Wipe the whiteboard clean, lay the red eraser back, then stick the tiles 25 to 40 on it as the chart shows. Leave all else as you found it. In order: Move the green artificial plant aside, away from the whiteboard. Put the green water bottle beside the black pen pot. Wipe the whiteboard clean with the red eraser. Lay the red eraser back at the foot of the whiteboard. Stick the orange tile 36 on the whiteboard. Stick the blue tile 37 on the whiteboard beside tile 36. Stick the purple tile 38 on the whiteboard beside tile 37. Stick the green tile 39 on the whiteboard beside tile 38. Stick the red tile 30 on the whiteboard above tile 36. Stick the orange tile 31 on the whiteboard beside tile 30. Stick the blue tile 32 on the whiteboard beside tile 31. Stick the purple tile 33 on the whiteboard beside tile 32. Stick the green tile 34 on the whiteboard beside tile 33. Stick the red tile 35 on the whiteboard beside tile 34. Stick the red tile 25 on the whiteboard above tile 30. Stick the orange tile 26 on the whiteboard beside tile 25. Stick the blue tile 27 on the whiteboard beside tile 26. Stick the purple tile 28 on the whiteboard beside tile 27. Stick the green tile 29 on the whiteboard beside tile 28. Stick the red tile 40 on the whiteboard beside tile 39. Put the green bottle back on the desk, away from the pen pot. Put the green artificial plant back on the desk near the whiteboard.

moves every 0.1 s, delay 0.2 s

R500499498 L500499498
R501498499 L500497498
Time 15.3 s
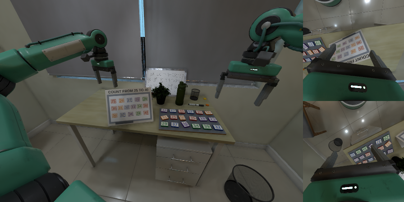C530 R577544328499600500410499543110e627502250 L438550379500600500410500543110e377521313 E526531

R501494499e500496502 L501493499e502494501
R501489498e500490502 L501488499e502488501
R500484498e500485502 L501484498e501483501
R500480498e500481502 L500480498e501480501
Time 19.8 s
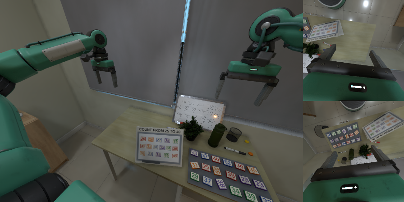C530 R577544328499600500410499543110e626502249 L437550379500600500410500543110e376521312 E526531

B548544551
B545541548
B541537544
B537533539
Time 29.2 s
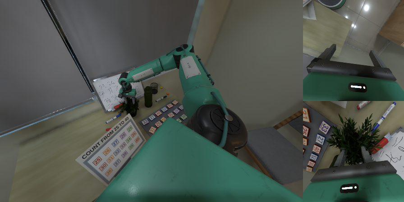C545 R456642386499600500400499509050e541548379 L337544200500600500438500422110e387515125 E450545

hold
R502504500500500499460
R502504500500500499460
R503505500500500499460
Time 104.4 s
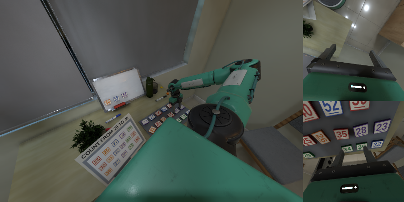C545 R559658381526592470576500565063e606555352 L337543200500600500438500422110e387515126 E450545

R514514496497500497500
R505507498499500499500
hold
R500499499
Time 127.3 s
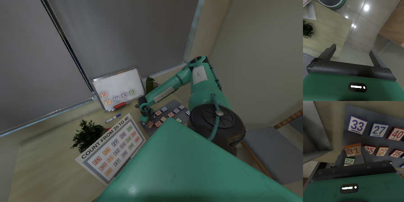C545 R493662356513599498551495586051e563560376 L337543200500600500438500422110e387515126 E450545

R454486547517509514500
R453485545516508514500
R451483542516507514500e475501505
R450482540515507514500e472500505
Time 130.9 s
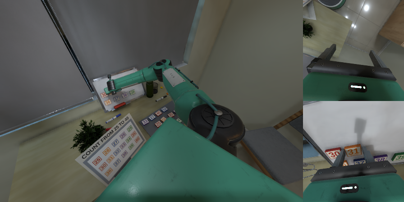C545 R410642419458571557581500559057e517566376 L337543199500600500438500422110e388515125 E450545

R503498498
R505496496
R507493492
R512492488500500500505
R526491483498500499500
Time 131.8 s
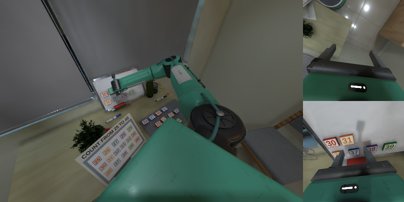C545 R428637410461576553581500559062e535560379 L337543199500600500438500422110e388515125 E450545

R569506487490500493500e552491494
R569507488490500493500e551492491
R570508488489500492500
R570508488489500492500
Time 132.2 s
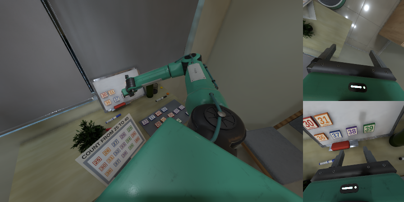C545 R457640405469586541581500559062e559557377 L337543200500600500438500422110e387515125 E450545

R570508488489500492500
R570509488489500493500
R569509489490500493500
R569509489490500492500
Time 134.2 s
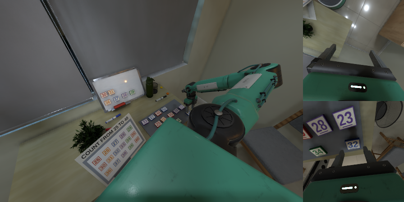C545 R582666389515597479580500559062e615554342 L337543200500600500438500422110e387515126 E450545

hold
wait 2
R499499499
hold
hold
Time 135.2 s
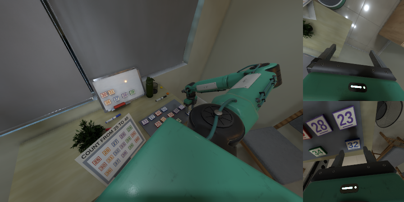C545 R582667389515597479580500559062e615554343 L337543200500600500438500422110e387515126 E450545

R501517500
R501513499
R501506499
hold
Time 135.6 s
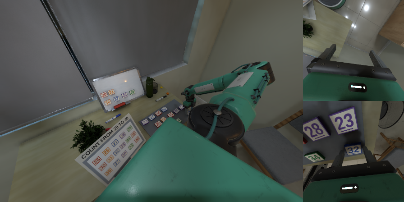C545 R582674389515597479580500559062e611555347 L337543200500600500438500422110e387515126 E450545

R500500499
R500499499500500500480
R500499499
hold
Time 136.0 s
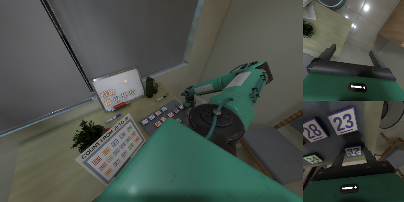C545 R582675389515597479580500559055e611555348 L337543200500600500438500422110e387515126 E450545

hold
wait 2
R500492499501499500500
R498483499501499501500
R488473501502500502500
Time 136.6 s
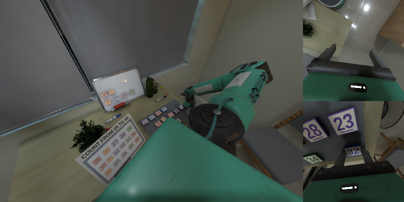C545 R582674389516597480580500560051e612554346 L337543200500600499438500422110e387515126 E450545

R475466504504500503500
R460466508506500504500
R447471511508500506500
R439477512510500507500
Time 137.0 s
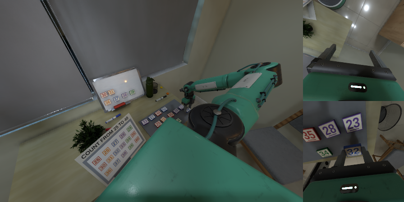C545 R572661391511598485580500560051e616553342 L337543200500600500438500422110e386515126 E450545

R437481513510500508500
R436484513510500508500
R437486513511500508500
R437487513511500508500
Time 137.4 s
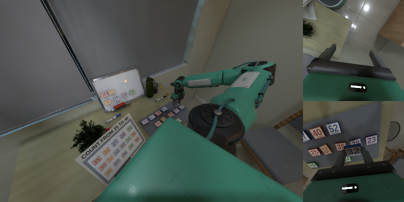C545 R544652396500600500580500560051e611554348 L337543200500600499438500422110e387515126 E450545

R436487513511500508500
R435488513511500508500
R435489513510500508500
R436489514510500508500
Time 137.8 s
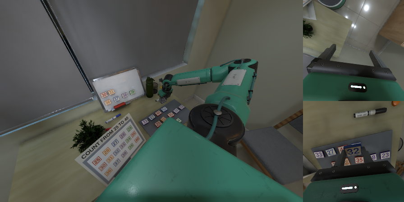C545 R516647401488598516580500560051e600556358 L337543200500600500438500422110e387515126 E450545

R436489514511500507500e461502527
R436489514511500507500e457500526
R436489514511500508500e456501523
R437490514511500508500e453502521
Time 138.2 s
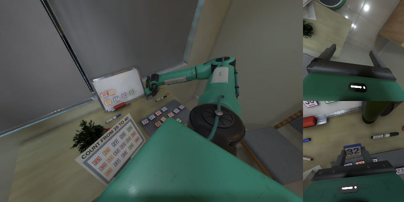C545 R487643407478593530580500560051e583557368 L337543200500600500438500422110e387515125 E450545

R436490515511500508500
R436491516511500508500
R437492516511500508500
R437493517510500507500e448510510
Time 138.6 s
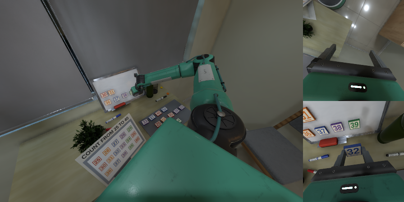C545 R459639413467584544580500560051e562559376 L337543200500600500438500422110e387515125 E450545

R439495519510500507500e446510507
R446499521508500506500e449509504
R456503521506500504500e455510501
R473506518504500502500e469511499
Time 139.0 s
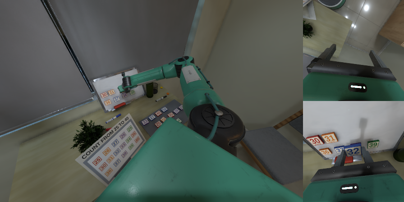C545 R432638421459574554580501560051e540563379 L337544200500600500438500422110e387515125 E450545

R488506513e480507499
R498503507501501501500
R501500502
hold
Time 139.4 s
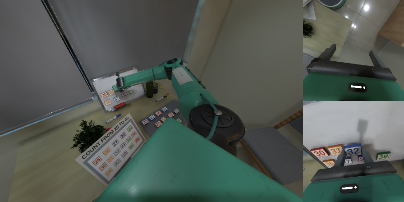C545 R424640426458571557580500560051e531565378 L337543199500600500438500422110e388515125 E450545

hold
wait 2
R502499500
R503499500
R502499500
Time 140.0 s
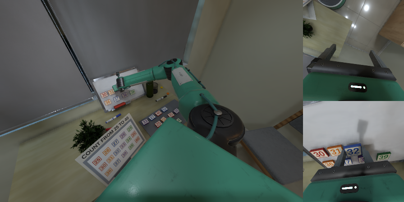C545 R424640426458571557581500559051e532565378 L337543200500600500438500422110e387515125 E450545

hold
hold
hold
R500501502
R498502504
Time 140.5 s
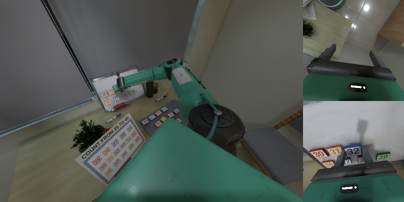C545 R424640427458571557581500559051e532565378 L337543200500600500438500422110e387515125 E450545

R497503505
R498503505
R499502503
R499500501500500500510
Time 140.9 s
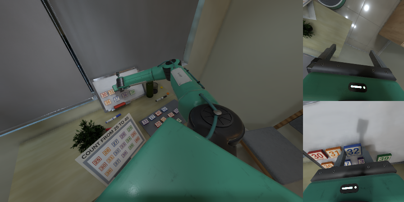C545 R423642429458571557581500559051e530566378 L337543200500600500438500422110e387515125 E450545

R500499500500500500506
hold
hold
hold
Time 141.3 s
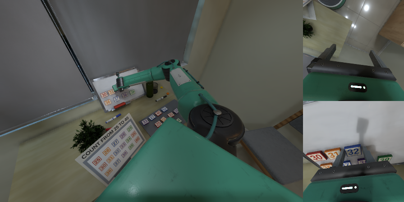C545 R422642429458571557581500559057e529567378 L337543199500600500438500422110e387515125 E450545

hold
R503498498
R505496496
R507493493
R510492489
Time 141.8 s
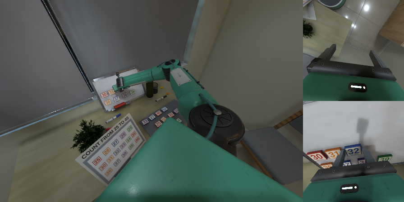C545 R423641428458571557581500559057e530566378 L337543199500600500438500422110e388515125 E450545

R518492479497500498500
R526492468494500496505e524488501
R536497460489500493500e528487500
R543505454485500490500e529490499
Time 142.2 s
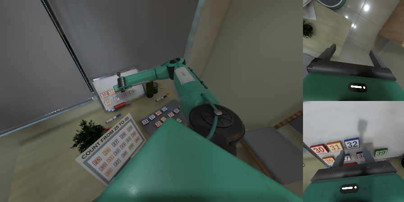C545 R430638420460574554581500559062e538563378 L337543199500600500438500422110e388515125 E450545

R547511452482501488500e526492498
R547514451480501487500e522493498
R547515451479501486500
R548517451479501485500
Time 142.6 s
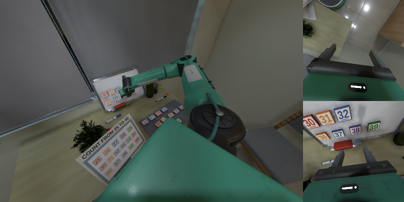C545 R449643400474590534581501558062e551560378 L337544200500600500438500422110e387515125 E450545

R548516452479501486500
R548518452479500486500e514501497
R546521453479500486500e507502498
R544524455480501486500
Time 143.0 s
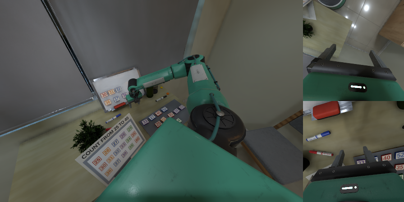C545 R470650380495600505582501557062e559559377 L337543200500600500438500422110e387515125 E450545

R537528462483501488500
R528529472487501491500
R516523484493500495500
R507516492497500498500
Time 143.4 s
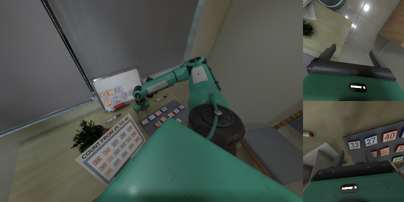C545 R486662364512597481583500556062e561563376 L337543200500600500438500422110e387515125 E450545

R503508497499500499500
hold
hold
R500505500
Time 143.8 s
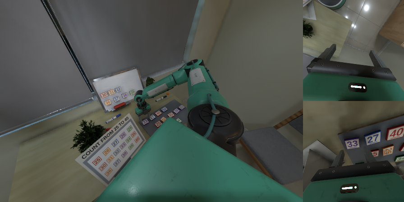C545 R488666362514597479583500556062e560565376 L337543200500600500438500422110e387515125 E450545

R500512500500501500500
R499517500
R499518501
R500513500
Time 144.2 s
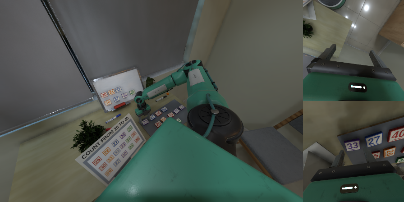C545 R487671362514597478583500555062e558567376 L337543200500600500438500422110e387515125 E450545

R501507499
hold
hold
R500499500500500500480
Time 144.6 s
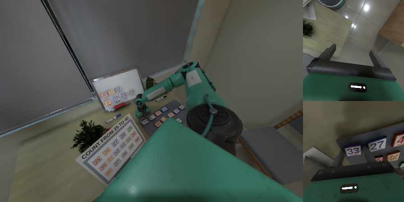C545 R487675363514597479583500555062e556569376 L337543200500600500438500422110e387515125 E450545

hold
hold
hold
hold
hold
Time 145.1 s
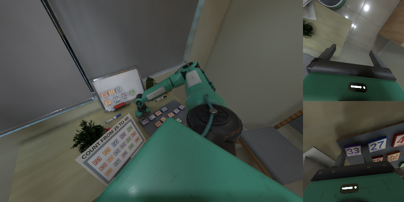C545 R487675363514597478583500555051e556569376 L337543200500600500438500422110e387515125 E450545

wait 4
R500493499
R500484499
R497471505503500502500e508487500
R492461514506500504500e510481500
R482459528511500507500
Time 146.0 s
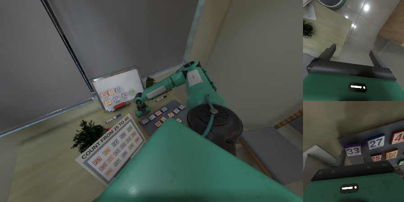C545 R486668363513597480583500556051e558566376 L337543200500600500438500422110e387515125 E450545

R473462542515499510500
R468468550518499513500
R466473554521499514500
R465477556522499514500
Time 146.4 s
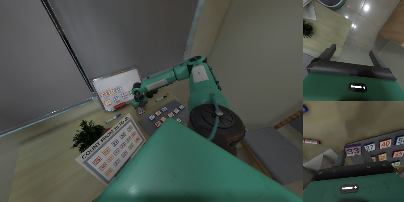C545 R475652380499600500583501556051e561560376 L337543200500600500438500422110e387515125 E450545

R464479556522499515500e489495503
R464480557522499515500
R463481557521499514500
R464484557521499514500
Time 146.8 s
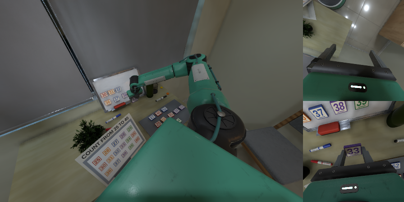C545 R459642404477592531582501558051e558558377 L337543200500600500438500422110e387515125 E450545

R464488556520499513500
R468495550515499510500e470508504
R473502541511500507500
R481505528507500504500
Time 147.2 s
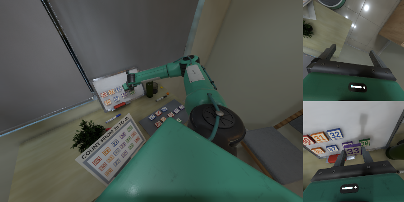C545 R443638428462576553581500559051e548561378 L337543200500600500438500422110e387515125 E450545

R489507515
R496504506
R500501501500500501500
hold
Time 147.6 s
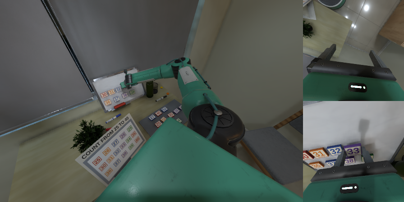C545 R437640436459571557581499559051e541564378 L337543199500600500438500422110e387515125 E450545

hold
R499502501
R498503503
R498503505
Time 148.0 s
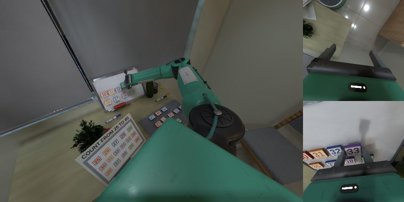C545 R437640437459571557581500559051e541565378 L337543200500600500438500422110e387515125 E450545

R498503505
R499502503
R500500501500500500510
R501499500500500500506
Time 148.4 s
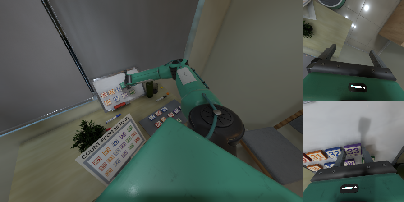C545 R436642439459571557581500559051e539566378 L337543200500600500438500422110e387515125 E450545

hold
R501499499
hold
hold
hold
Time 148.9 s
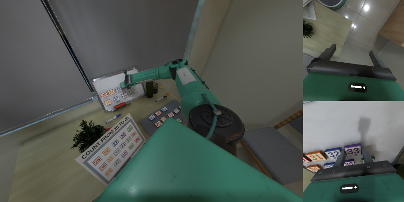C545 R436642439459571557581500559057e539566378 L337543200500600500438500422110e387515125 E450545

hold
R502497498
R504495496
R507493492
R511492487500499499505
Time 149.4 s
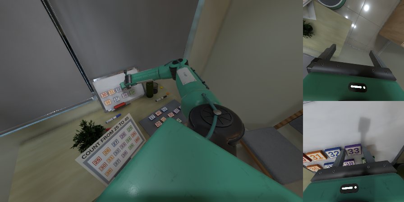C545 R436641438459571557581500559057e540565378 L337543200500600500438500422110e387515125 E450545

R523491478501493492500
R536493470501486484500e530483498
R546497466501477477500e532479497
R551502465501471473500e533481495
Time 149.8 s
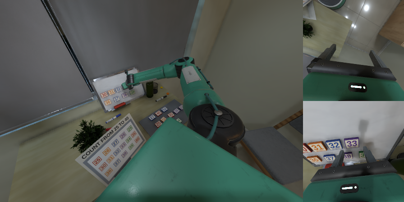C545 R446638429462575554574490567062e550561378 L337543199500600500438500422110e387515125 E450545

R552505466499468472500
R550507468498466473500
R549508469497464474500
R549508469496463476500
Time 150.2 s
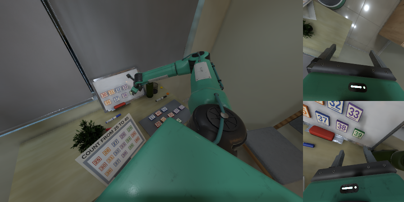C545 R467640415473588540527467591062e566555375 L337543200500600500438500422110e387515125 E450545

R549508470494463478500
R550508470493462479500
R550508470491461481500
R550509470489460483500
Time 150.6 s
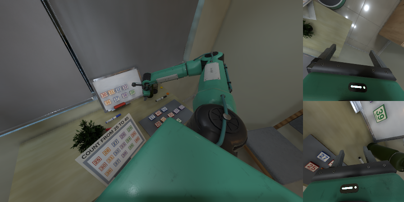C545 R489644403487597522464474590062e579554370 L337543200500600500438500422110e387515125 E450545

R550509470488459485500
R550510469486458487500
R550510469485458489500
R551510470483458491500
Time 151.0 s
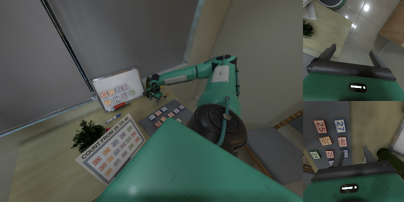C545 R510648390502600503415500553062e591556364 L337543200500600500438500422110e387515125 E450545

R552511469481458493500
R552512469479458495500
R552513469478458497500
R551516470477460499500
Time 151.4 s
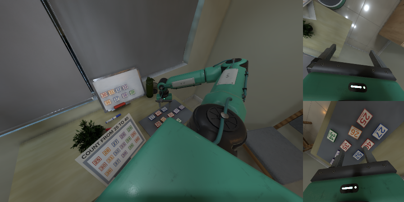C545 R532653378518597482402516490062e599557358 L337543200500600500438500422110e387515126 E450545

R546520473478465501500
R538522478481471502500
R524520485487482501500
R511516493494491500500
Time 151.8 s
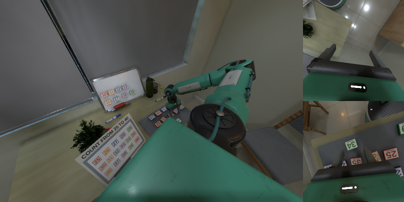C545 R552661367531589466421504438062e602557356 L337543200500600500438500422110e387515126 E450545

R504508498498497500500
R502502499
hold
hold
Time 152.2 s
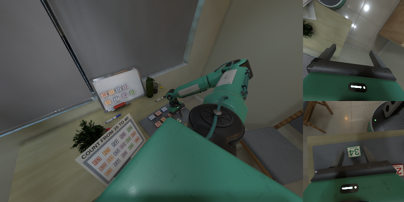C545 R555666365534587463427500432062e600557357 L337543200500600500438500422110e387515126 E450545

R500504499
R500511499
R501516500
R501518500
